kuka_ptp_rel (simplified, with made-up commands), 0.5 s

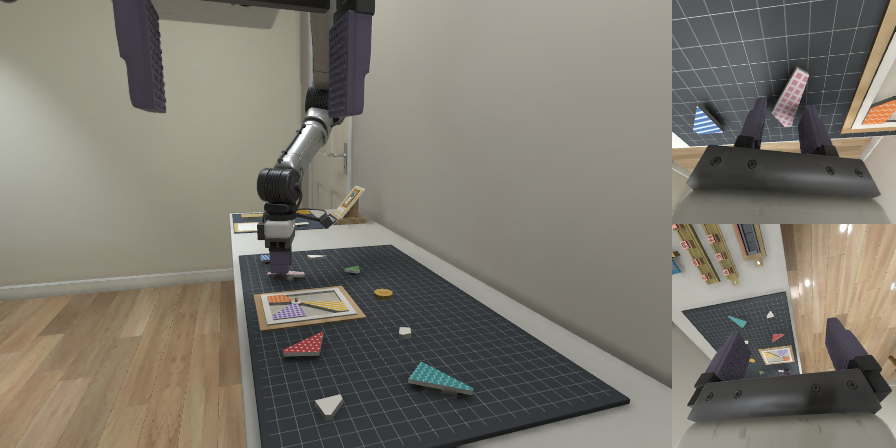R joints 55 -7 -51 53 36 -96 44, 600 50 338, 0 0 -100, 0 -100 0, 94. L joints -41 13 -29 101 -11 -60 109, 33 141 41, 0 0 -100, 96 -28 0, 42. Torso joints 711. Base. Camera 821 32 314, -93 28 -22, 28 96 1

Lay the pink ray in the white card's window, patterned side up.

L: PTP_REL {A1 0.59, A2 -0.35, A3 0.10, A4 -1.73, A5 0.02, A6 1.05, A7 -0.02}
L: GRIP(34.7)
